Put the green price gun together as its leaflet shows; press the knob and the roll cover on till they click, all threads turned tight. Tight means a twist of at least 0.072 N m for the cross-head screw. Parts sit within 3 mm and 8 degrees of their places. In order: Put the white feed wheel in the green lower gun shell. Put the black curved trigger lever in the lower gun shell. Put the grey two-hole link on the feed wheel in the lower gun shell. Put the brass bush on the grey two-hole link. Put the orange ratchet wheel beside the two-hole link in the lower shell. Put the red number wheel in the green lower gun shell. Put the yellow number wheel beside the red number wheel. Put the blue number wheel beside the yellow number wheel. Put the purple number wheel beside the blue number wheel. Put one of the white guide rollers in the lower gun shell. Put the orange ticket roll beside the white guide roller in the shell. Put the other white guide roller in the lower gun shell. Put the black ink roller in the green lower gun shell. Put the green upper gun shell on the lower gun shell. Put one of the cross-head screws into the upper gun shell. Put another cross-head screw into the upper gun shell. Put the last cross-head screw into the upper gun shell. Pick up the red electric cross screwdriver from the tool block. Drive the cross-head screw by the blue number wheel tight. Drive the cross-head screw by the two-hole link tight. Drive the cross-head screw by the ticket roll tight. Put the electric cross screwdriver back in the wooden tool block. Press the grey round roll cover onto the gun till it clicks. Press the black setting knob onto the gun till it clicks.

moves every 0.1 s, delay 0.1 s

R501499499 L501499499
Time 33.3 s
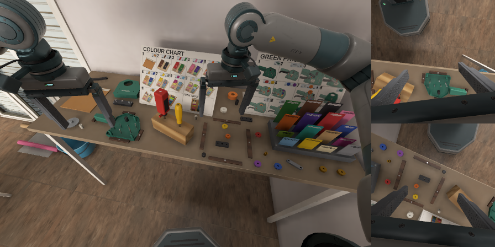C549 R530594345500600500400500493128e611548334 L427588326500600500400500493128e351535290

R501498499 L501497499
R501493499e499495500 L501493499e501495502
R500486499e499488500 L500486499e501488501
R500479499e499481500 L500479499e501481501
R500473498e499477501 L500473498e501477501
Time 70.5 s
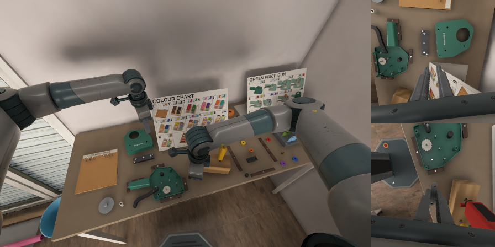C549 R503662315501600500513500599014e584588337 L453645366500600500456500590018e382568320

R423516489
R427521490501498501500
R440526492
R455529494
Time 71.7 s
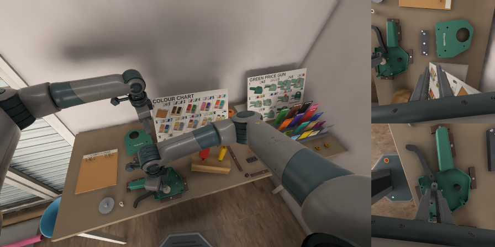C549 R471678311500600500510500599014e552601334 L453645366500600500456500590018e382568320

hold
hold
R502499499 L503498499
R503500499 L504498499
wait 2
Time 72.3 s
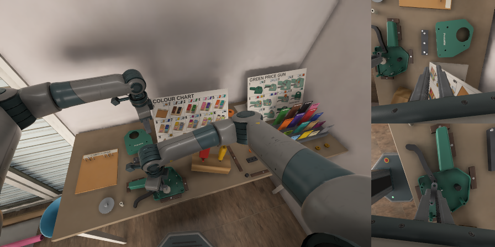C549 R471678311500600500510500599014e552601334 L454645366500600500456500590018e383568321

R501499499
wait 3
R500500499500501500500
R499501499
R499502499
R500502499
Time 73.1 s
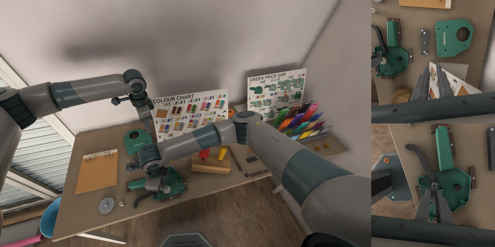C549 R471678311500600500511500599014e552601334 L454644366500600500456500590018e383568321

R501502499
R501502499
R501502499
R501503499
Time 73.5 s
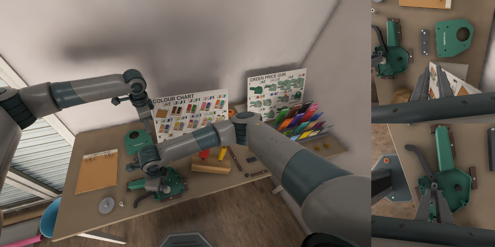C549 R471679311500600500511500599014e552601334 L454645366500600500456500590018e383568321

R501504499
R501505499
R501506499
R501506499
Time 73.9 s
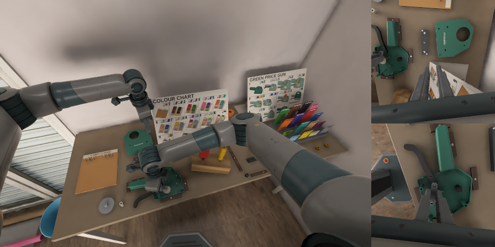C549 R471681311500600500511500599014e552602333 L454645366500600500456500590018e383568321

R501507499
R501507499
R501507499
R501506499
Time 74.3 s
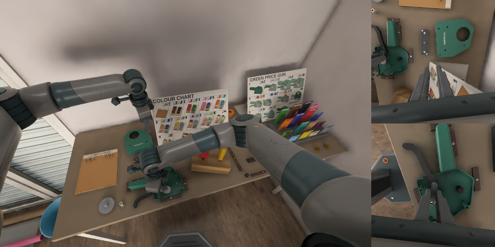C549 R471684311500600500511500599014e552604333 L454645366500600500456500590018e383568321

R501506499
R501506499
R501506499
hold
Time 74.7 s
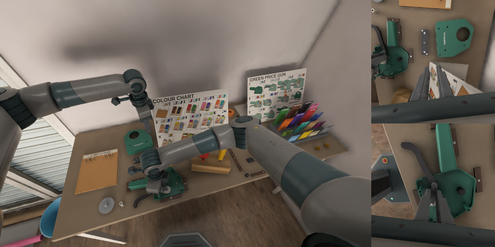C549 R471686311500600500511500599014e552605332 L454645366500600500456500590018e383568321

hold
hold
R501500499500500500510
R501500499500500500505
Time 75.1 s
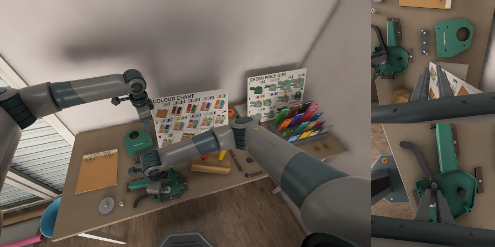C549 R471687311500600500511500599014e552605332 L454645366500600500456500590018e383568321

hold
R501499499
R501495499
R501485499
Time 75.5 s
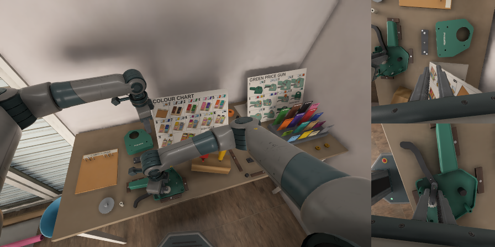C549 R471687311500600500511500599019e552605332 L454645366500600500456500590018e383568321

R502473499
R504464499
R512461499
R529461499
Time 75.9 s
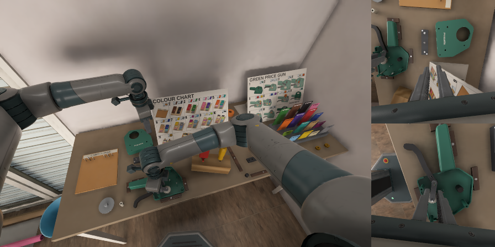C549 R471678311500600500511500599019e553600335 L454645366500600500456500590018e383568321

R548464500500500500506
R564470501
R573477503
R577483504e576478497
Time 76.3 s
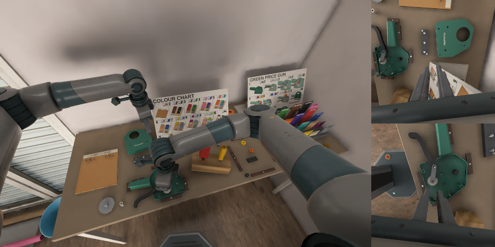C549 R487667312499600500511500599019e572593337 L454645366500600500456500590018e383568321

R578487505
R578490507
R578493510
R578495513
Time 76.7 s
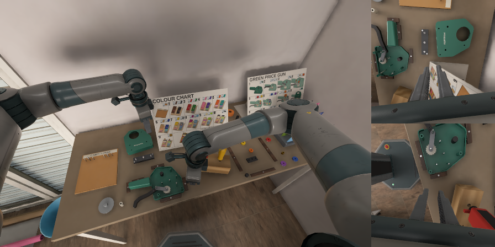C549 R513662314499600500511500599025e599586333 L454644366500600500456500590018e382568321

R578497515e579473464
R577499517e574471460
R576500519500498499500
R575501522500492499500
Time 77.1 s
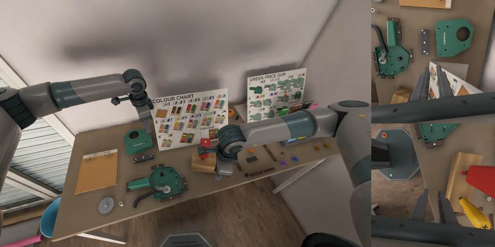C549 R539662320500600500511500599025e625577319 L454644366500600500456500590018e382568321

R575502524500485499500
R574503526500479500500
R573503527500475500500
R572504529500474500500e533477461
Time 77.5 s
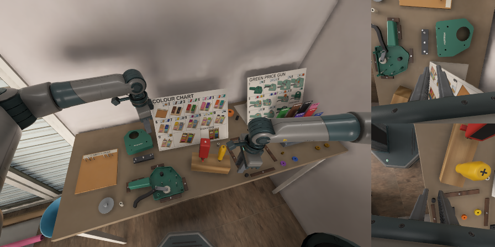C549 R564663329500600500493500600025e644569303 L454644366500600500456500590018e382568321

R572505530501473499500
R572505531501473499500
R571506531501473499500
R571506531500473500500
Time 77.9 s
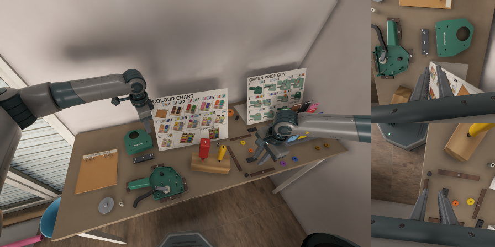C549 R589665340500600500462500593025e652563291 L454644367500600500456500590018e382568321

R570507531500473500500
R570509532500473500500
R568512532501473499500e500500500
R566517531501473499500e496503507
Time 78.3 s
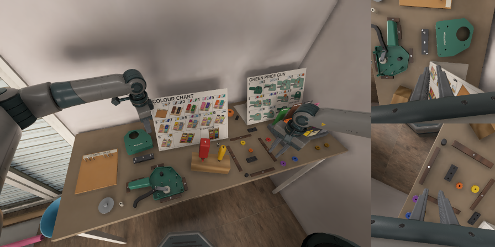C549 R613668351499600499435500576025e654562287 L454644367500600500456500590018e382568321

R560523528501475499500e492507514
R546530521501478499500
R530533514501482499500
R515529507
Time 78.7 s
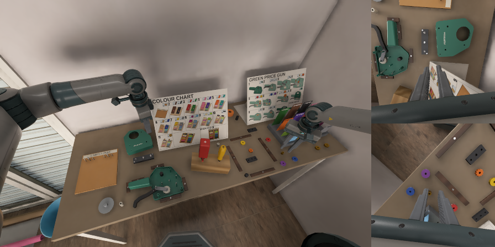C549 R632677361499600500417499555025e652566291 L454645366500600500456500590018e382568321

R505521503
R500511500
hold
hold
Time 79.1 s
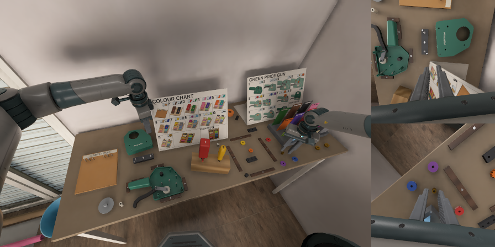C549 R635684362499600500413500550025e650568293 L454645366500600500456500590018e382568321

hold
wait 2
R498499499
R497498498
hold
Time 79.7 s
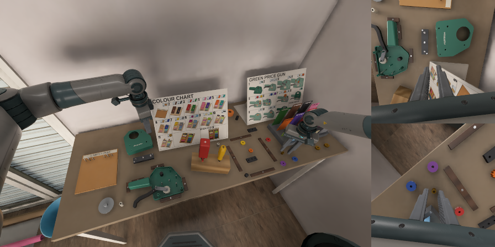C549 R635684362500600500413500550025e650568293 L454645366500600500456500590018e382568321

hold
hold
R498504499
R498508500
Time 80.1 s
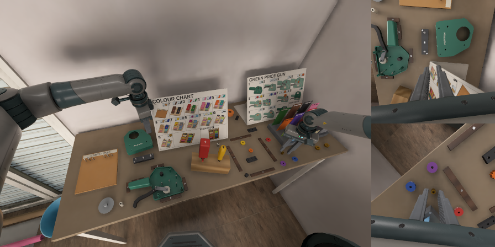C549 R634685362500600500413500550025e650569293 L454645366500600500456500590018e382568321

R498511500
R499510499
R499509499
R499508499
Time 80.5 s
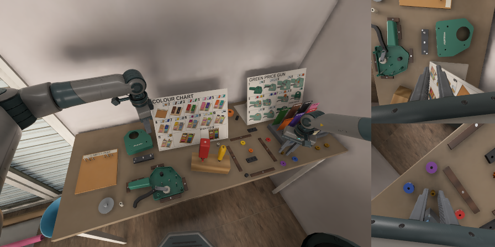C549 R634689362500600500413500550025e649571294 L454645366500600500456500590018e382568321

R499506499
R499503499500499500500
hold
hold
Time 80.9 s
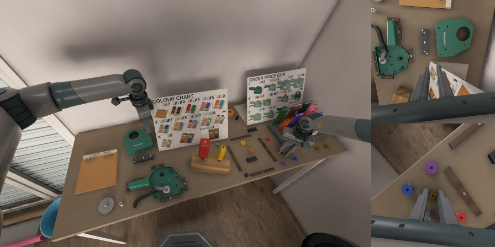C549 R634691362500600500413500549025e648572295 L454645366500600500456500590018e382568321

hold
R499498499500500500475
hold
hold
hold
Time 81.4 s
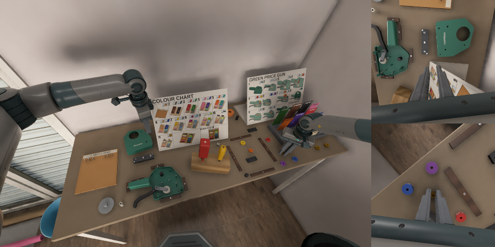C549 R634691362499600500413500549011e648572295 L454645366500600500456500590018e382568321

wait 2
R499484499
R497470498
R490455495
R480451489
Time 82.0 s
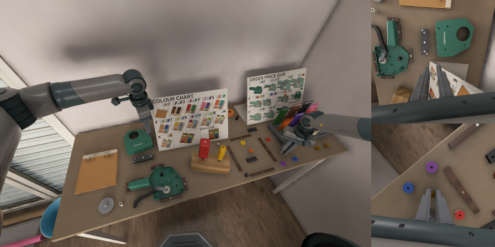C549 R633685362500600500413500549011e650568292 L454645366500600500456500590018e382568320

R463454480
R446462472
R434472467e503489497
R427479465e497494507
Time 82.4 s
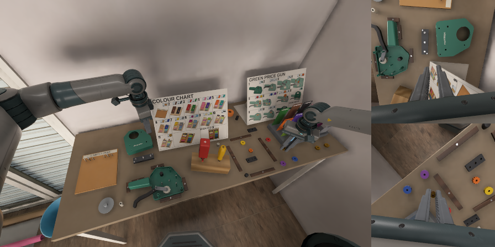C549 R621670356500600501413500549012e654562287 L454645366500600500456500590018e382569321

R425484464499500500500
R424487465
R423490465
R423491465
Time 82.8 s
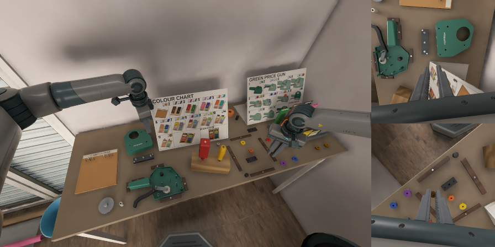C549 R596665344501600501413500549011e652562292 L454645367500600500456500590018e382568321

R422491466e475510538
R422491468e468509545
R421492470
R421492471
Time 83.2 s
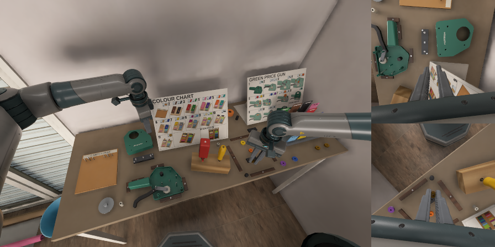C549 R570662333500600500413500549011e642566306 L454644367500600500456500590018e382568321

R420493473
R419494475
R419496477e428520553
R418498479e421521549
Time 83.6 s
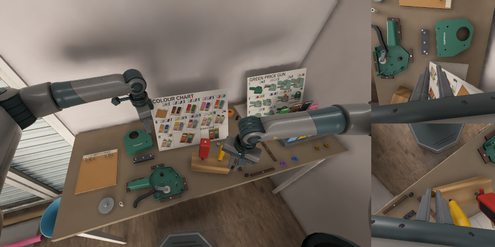C549 R543660324501600500413501549011e622573324 L454644366500600500456500590018e382568321

R418499482e418521543
R418501483e415521536
R418503485e413520529
R418505487e413518522
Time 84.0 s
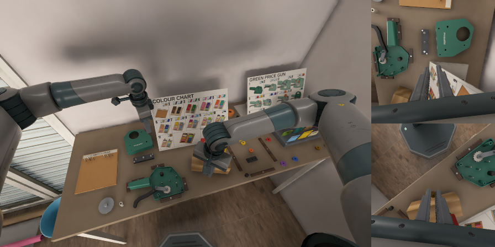C549 R516660318501600500413501549011e593580337 L454644366500600500456500590018e382568321

R418508488
R419511488501500501500
R420515489
R424519491
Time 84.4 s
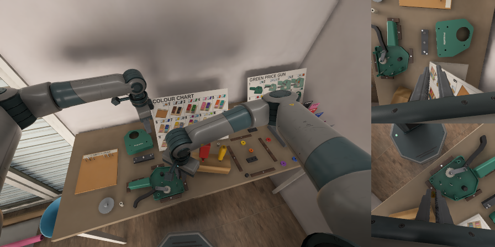C549 R488664314501600500413501549011e563586341 L454644366500600500456500590018e383568321

R436525493
R451529495
R471529497
R487524499
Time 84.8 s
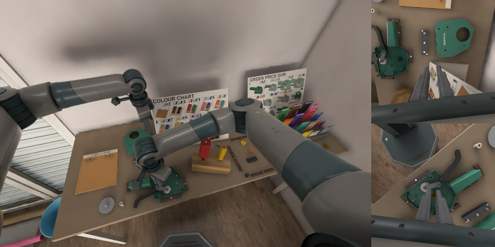C549 R467672312501600500413501549011e545593337 L454645366500600500456500590018e383568321

R497515500
hold
R501502499
hold
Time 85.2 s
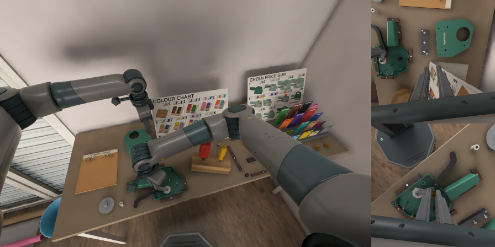C549 R464677312500600500413500549011e544595336 L454644366500600500456500590018e383568321

hold
hold
hold
hold
R504499500
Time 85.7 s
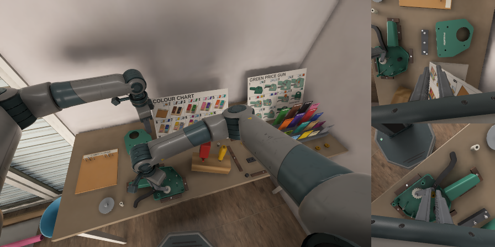C549 R464678312500600500413500549011e544595336 L454644366500600500456500590018e383568321

hold
hold
R502500499
hold
hold
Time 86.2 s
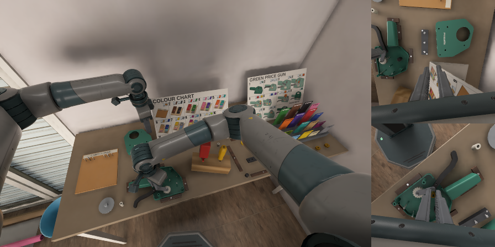C549 R465678312500600500413500549011e545595336 L454644366500600500456500590018e383568321

R501499499
hold
R501500499
R501501500
R501502499
R501502499
R501502499
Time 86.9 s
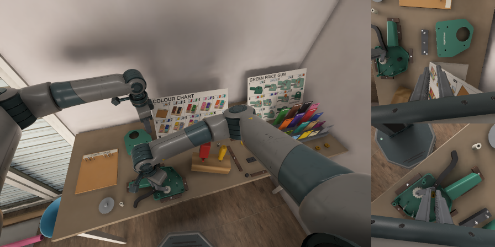C549 R465678312500600500413500549011e545596336 L454644366500600500456500590018e383568321

R501502499
R501502499
R501502499
R501504499
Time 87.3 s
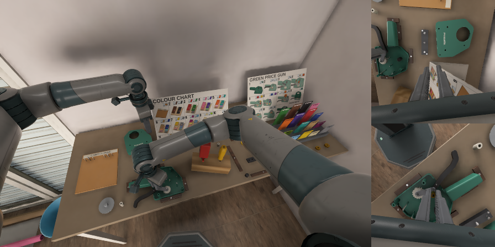C549 R465679312500600500413500549011e545596336 L454644366500600500456500590018e383568321

R501505499
R501506499
R501506499
R501506499
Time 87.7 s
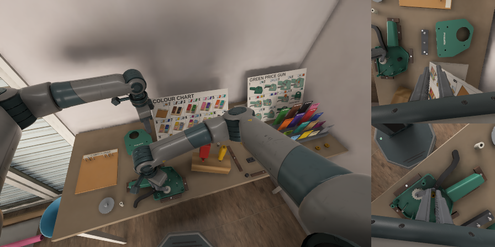C549 R465681312500600500413500549011e545598335 L454644366500600500456500590018e383568321

R501506499
R501507499
R501506499
R501504499
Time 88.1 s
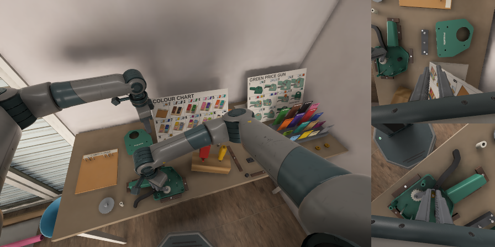C549 R465684312500600500413500549011e545599334 L454644366500600500456500590018e383568321

R501502499
hold
hold
R501499499500500500510
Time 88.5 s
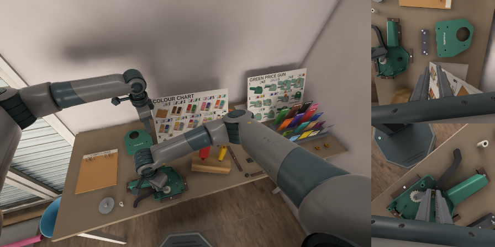C549 R465685312500600500413500549011e545599334 L454644366500600500456500590018e383568321

R501499499500500500506
hold
hold
R501498499
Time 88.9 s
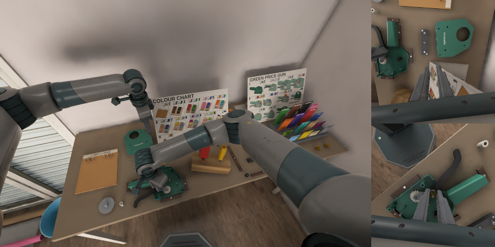C549 R465685312500600500413500549017e545599334 L454645366500600500456500590018e383568321

R501489499
R502478499
R507467499
R516462499
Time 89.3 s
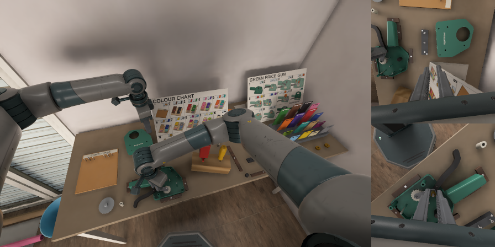C549 R465681312500600500413500549017e546596336 L454644366500600500456500590018e383568321

R534463498
R552467497500500500519
R566474498
R574480498
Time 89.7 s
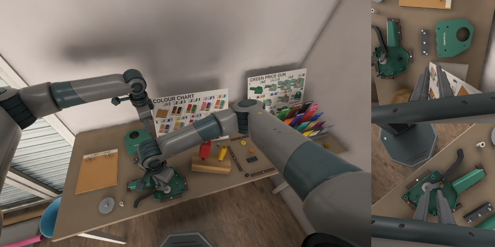C549 R477669312499600501413499549036e560589340 L454645366500600500456500590018e383568321

R577485499
R578489500499500499500
R578491502
R579493504
